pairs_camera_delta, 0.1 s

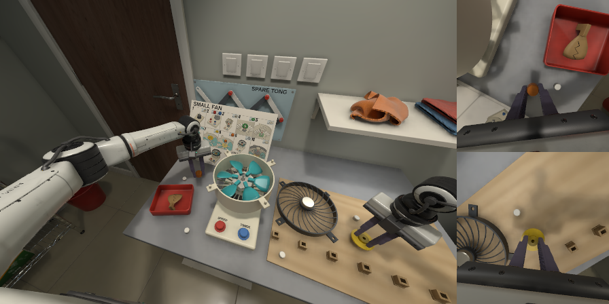R 443 278 494, 0 74 68, 46 60 -66, 26. L -138 99 709, 0 74 68, -94 23 -25, 29. Base. Head 10 42. Camera 583, 0 -74 -67

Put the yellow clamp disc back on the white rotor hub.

R: position x=-30 y=-32 z=-9 rotation rx=+0.0 ry=+1.5 rz=+1.3 grip=-26 | L: position x=-2 y=-19 z=-20 rotation rx=+0.0 ry=-5.2 rz=-4.7 grip=-29 | base forward=+0 left=+0 turn_left=+0.0 | head pan=+0.1 tilt=-0.1
